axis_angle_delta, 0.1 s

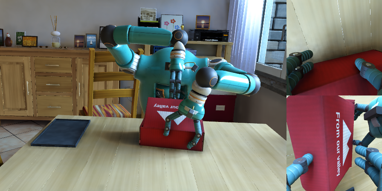R 519 32 172, 36 0 -93, 93 1 36, 74, tips 0 -47 145, 12 45 147, -12 45 146. L 644 59 52, 2 -33 -94, -15 -93 33, 74, tips 0 46 146, 12 -45 146, -12 -45 146. Base. Camera 1553 61 422, -96 -14 -24, -15 99 3

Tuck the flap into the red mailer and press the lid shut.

right position: 0.4 0.0 -2.0; rotation: 0.05 1.00 0.01 1.1; gripper: 7.4; thumb: 0.0 0.0 0.0; index: 0.0 0.0 0.0; middle: 0.0 0.0 0.0
left position: 0.0 0.0 0.0; gripper: 7.4; thumb: 0.0 0.0 0.0; index: 0.0 0.0 0.0; middle: 0.0 0.0 0.0
base: 0.0 0.0 0.0
